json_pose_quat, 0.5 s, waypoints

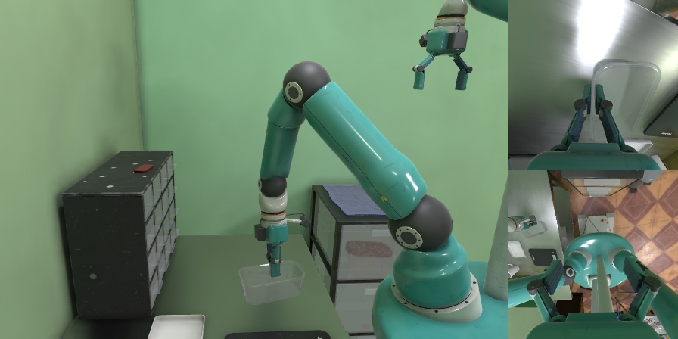R 302 35 508, 0 0 -100, 0 -100 0, 96. L 303 422 40, -11 -3 -99, -97 -21 12, 5. Camera -507 580 540, 96 -12 -26, -12 -99 2
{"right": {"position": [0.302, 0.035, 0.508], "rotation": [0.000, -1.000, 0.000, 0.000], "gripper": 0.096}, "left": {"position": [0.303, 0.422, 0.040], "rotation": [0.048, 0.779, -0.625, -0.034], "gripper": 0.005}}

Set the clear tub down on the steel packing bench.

{"right": {"position": [0.302, 0.035, 0.509]}, "left": {"position": [0.304, 0.422, 0.039], "rotation": [0.048, 0.778, -0.625, -0.034], "gripper": 0.033}}
